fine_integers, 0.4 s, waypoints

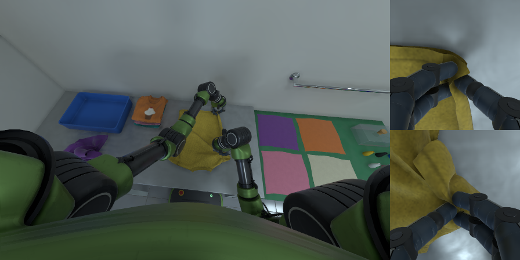R 347 -124 76, 4 -22 -97, -9 -97 22, 0, tips 0 -7 146, 12 6 148, -12 4 148. L 640 -99 34, 7 -8 -99, -3 -100 8, 0, tips 0 7 146, 12 -6 147, -12 -6 146. Base. Head 5 62. Camera 97 5 784, 47 4 -88, 9 -100 0
34671,-12400,7625,29149,-1242,726,0,0,-682,14626,1152,575,14789,-1152,440,14770,63965,-9936,3396,30562,-350,1068,0,0,706,14628,1152,-590,14724,-1152,-596,14621,0,0,0,888,10828

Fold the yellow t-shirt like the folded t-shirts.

35404,-10944,11115,29550,-1643,1348,88,0,1094,13738,1152,-913,14045,-1152,-1041,14075,63974,-9583,3634,30509,-354,1063,0,0,-1087,13751,1151,843,14061,-1152,644,14066,14,-6,0,893,10829
